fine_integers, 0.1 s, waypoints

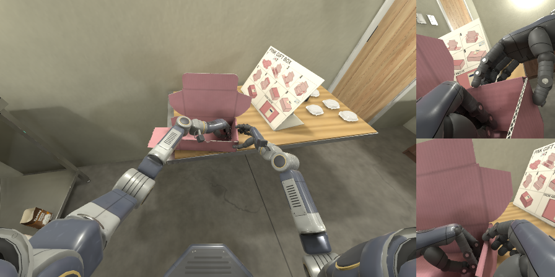R 575 -131 841, 38 72 -59, 92 -26 28, 78, tips 16 1 124, 26 97 125, 3 92 124, -12 88 122, -28 90 109. L 615 -101 799, -2 -58 -81, -45 73 -51, 0, tips 13 -46 120, 23 -48 125, 3 -48 125, -12 -51 122, -27 -53 109. Base. Head 0 49. Camera 109 -1 1366, 66 0 -75, 0 -100 0
57459,-13135,84099,-19113,-16780,-12105,7813,1558,148,12390,2594,9711,12530,283,9210,12450,-1203,8825,12180,-2773,8993,10863,61477,-10138,79882,6539,-27771,8817,0,1329,-4599,11994,2278,-4796,12488,312,-4847,12470,-1212,-5095,12184,-2736,-5319,10932,0,0,0,-8,8515

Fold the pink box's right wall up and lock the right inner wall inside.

57511,-13288,83095,-19144,-16731,-11789,6348,1535,333,12408,2142,9451,12527,397,9189,12536,-1211,8883,12180,-2804,9145,10864,61559,-10156,79816,6720,-27715,8832,0,1249,-4130,12083,2374,-5212,12598,312,-4989,12543,-1212,-5187,12190,-2743,-5391,10932,1,-6,1,89,8515
